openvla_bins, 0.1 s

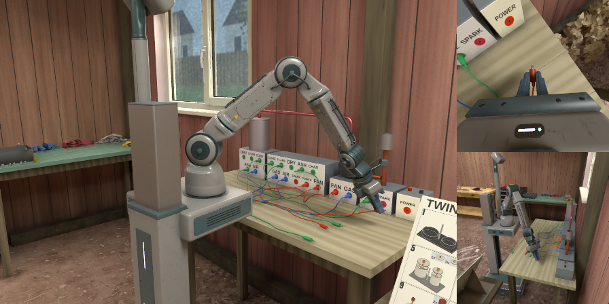R 528 199 1248, 50 83 24, 17 18 -97, 12. Base. Camera 522, -2 -98 -19

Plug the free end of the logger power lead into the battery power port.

136 130 130 128 114 125 18 128 128 128
